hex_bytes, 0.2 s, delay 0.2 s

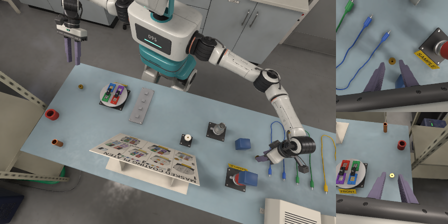R -456 719 593, -21 82 -53, -93 0 37, 38. L 511 850 138, 0 100 0, -85 0 -53, 44. Base. Camera 910, 4 92 40, 100 -4 0

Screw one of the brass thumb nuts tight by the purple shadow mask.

7FC800805800800800B4E80B80690E800800800A8C800800800
